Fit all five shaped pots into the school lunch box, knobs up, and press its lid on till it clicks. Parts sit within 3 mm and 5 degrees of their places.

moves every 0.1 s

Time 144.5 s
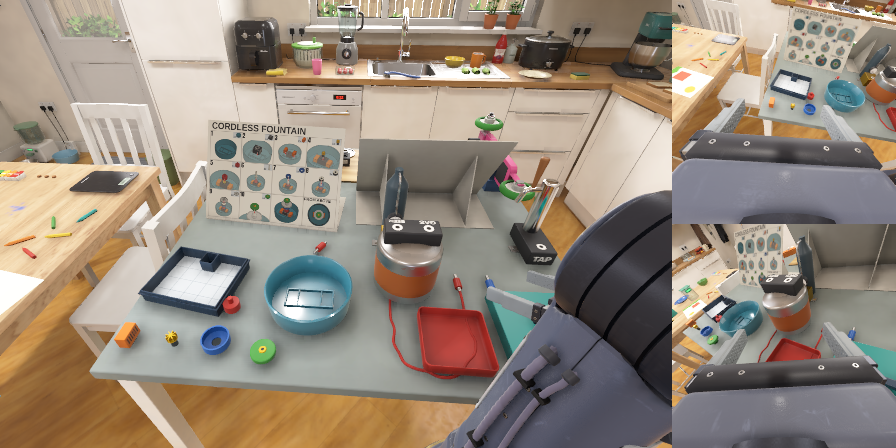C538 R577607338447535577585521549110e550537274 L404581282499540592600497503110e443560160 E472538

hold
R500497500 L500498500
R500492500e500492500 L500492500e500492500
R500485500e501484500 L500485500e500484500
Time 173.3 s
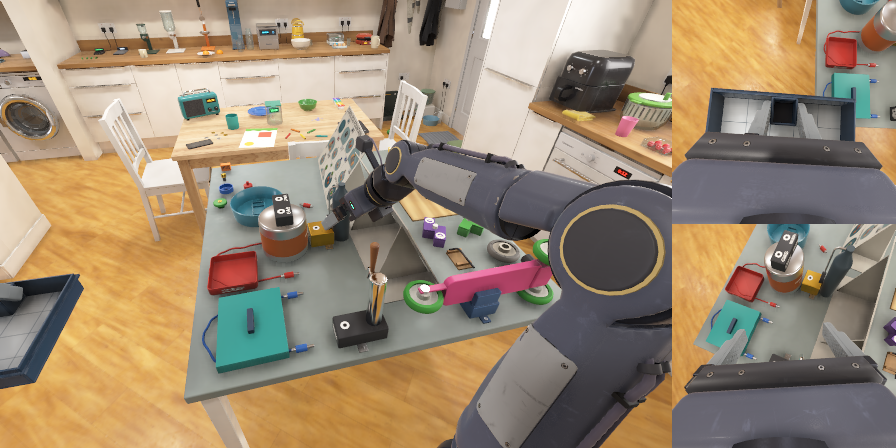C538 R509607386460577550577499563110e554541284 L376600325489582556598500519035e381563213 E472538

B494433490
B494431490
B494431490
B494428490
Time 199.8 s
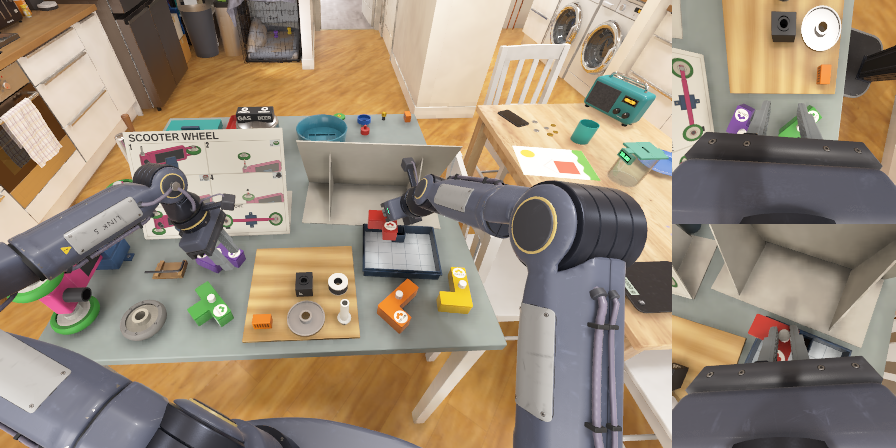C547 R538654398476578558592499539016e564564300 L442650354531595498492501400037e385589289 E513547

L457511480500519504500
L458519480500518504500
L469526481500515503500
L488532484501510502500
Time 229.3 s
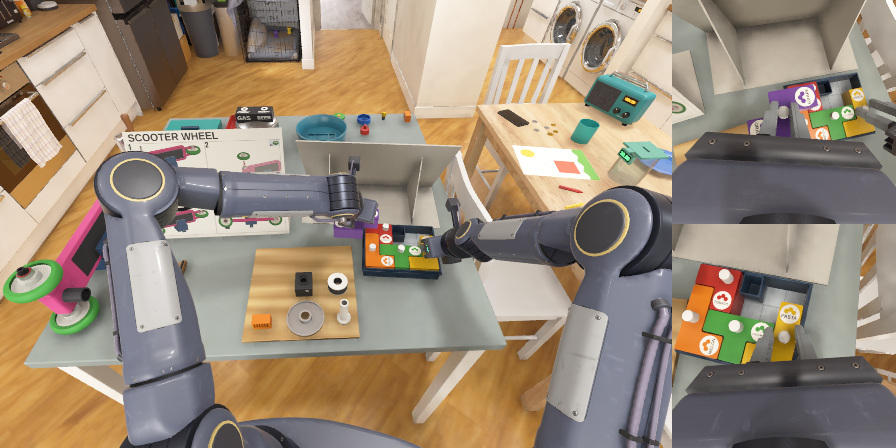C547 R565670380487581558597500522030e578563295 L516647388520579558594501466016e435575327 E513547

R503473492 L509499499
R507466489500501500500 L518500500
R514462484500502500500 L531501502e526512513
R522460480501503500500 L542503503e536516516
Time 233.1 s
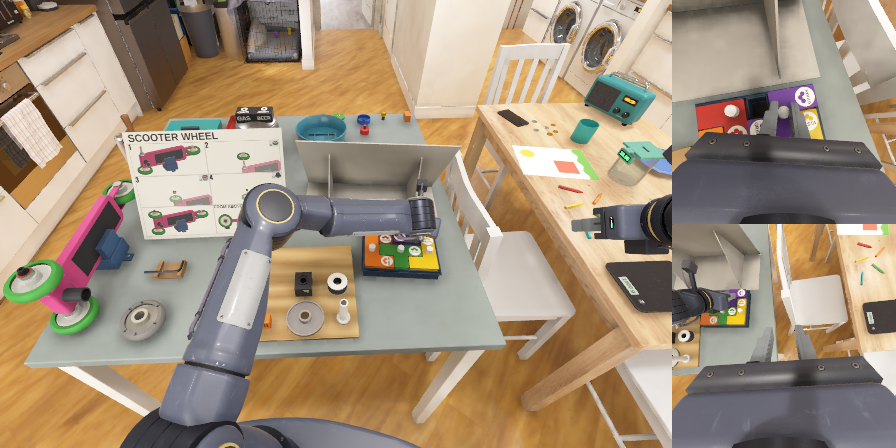C547 R611606339499577564600500501030e583536232 L557669395520579557594500467016e474598337 E513547

L499508499
L499504499
hold
L499499499
hold
L499499499500500500514
hold
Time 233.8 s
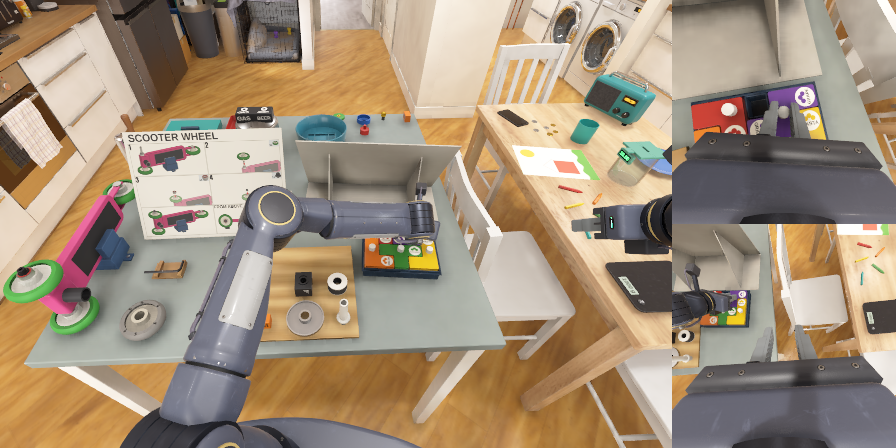C547 R611606339499577564600500501030e583536232 L557671395520579557594500467016e474599338 E513547

hold
hold
hold
hold
L499498499
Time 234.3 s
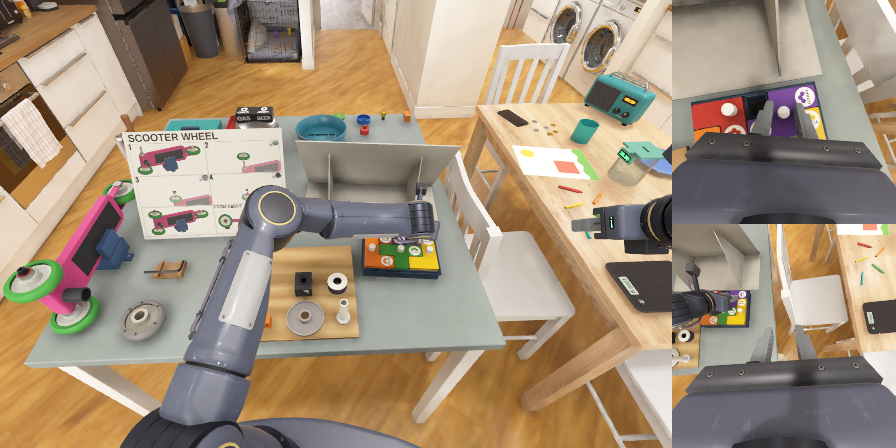C547 R611606340499577564600500501030e583536232 L557671395520579557594500467030e475599338 E513547

L498491497
L497481495
L492469494
L486461493500499500500
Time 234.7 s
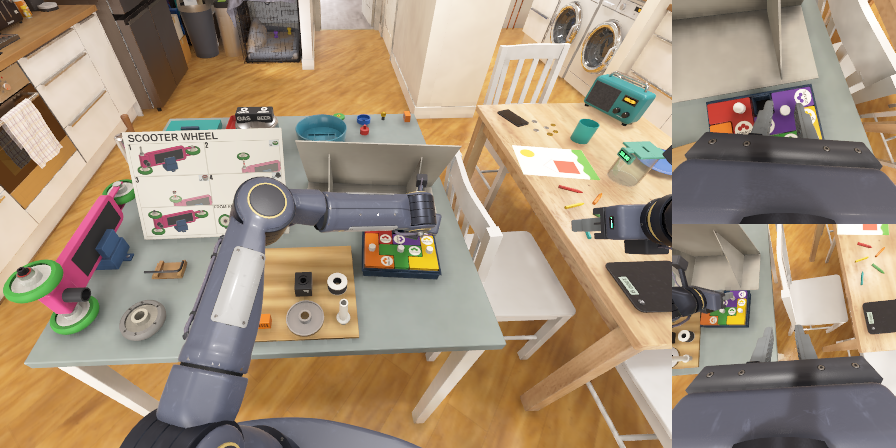C547 R611606339499577564600500501030e583536232 L554661393520579558595500467030e472594337 E513547

L475458493
L465460493500498500500e465474494
L457465493501498500500e459476492
L451469493501498500500
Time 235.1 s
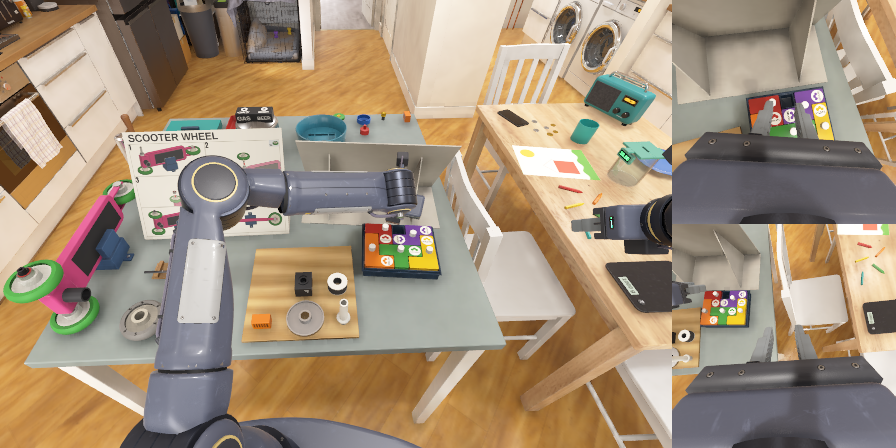C547 R611606340499577564600500501030e584536232 L539645390519579559595500470030e457581334 E513547

L450474493500497500500
L448475493500497500500
L448477492500497500500
L448476492501497500500
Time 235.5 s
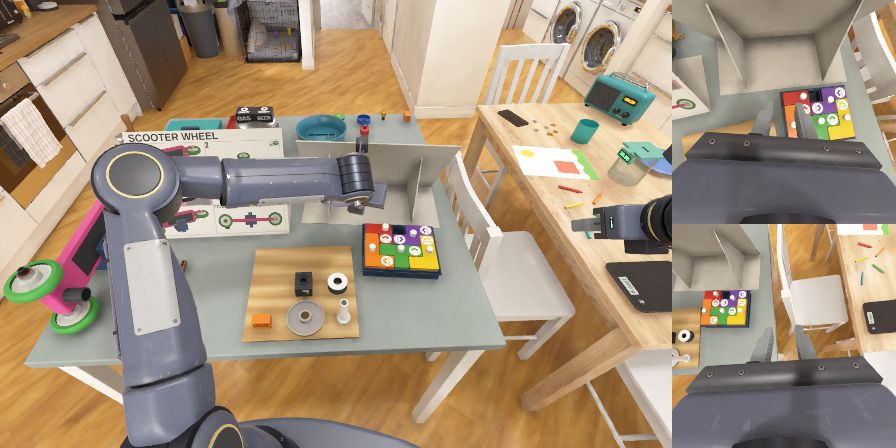C547 R611605340499577564600500501030e584536232 L517634388516578560597500474030e438570325 E513547

L449476492501498500500e461481471
L449476493500498500500e463482468
L448476493500497500500e467481464
L449476492501497500500e471482462
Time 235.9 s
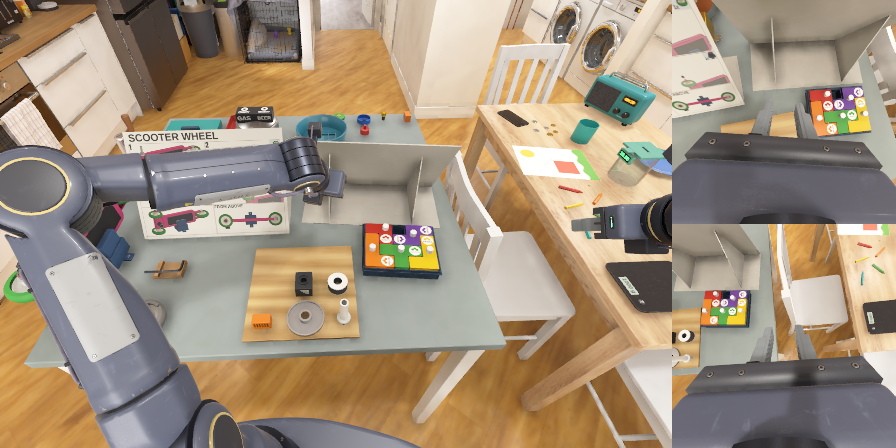C547 R611605340499577564600500501030e584536232 L494623385514577562597500477030e422561311 E513547

L450476492501498500500
L451476493500498500500
L455479493500497500500
L461482494
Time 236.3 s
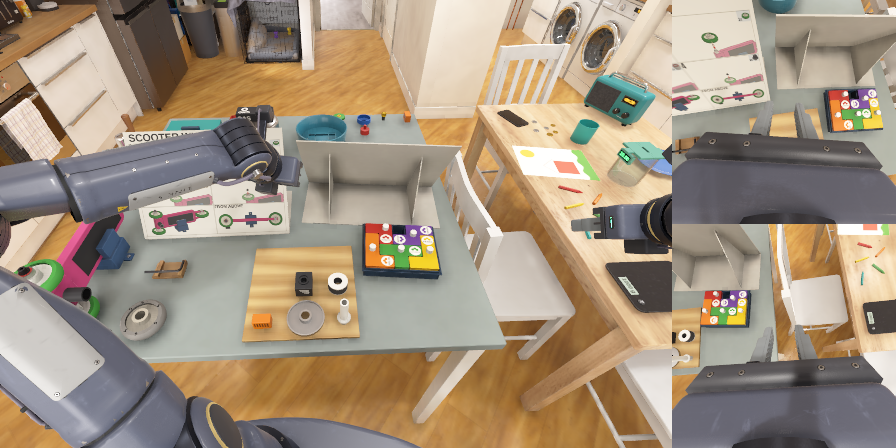C547 R611605340499577564600500501030e584536233 L473614382512577563598500481030e413553292 E513547

L472486495501499500500
L480490497
L490495498
hold
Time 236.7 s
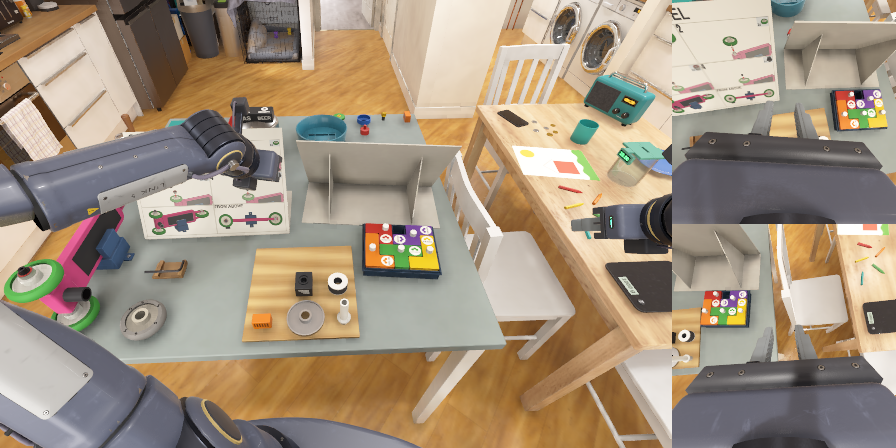C547 R611605340499577564600500501030e584536233 L466610381512576563598500481030e411551284 E513547

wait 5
L500500498
hold
L500499499
hold
hold
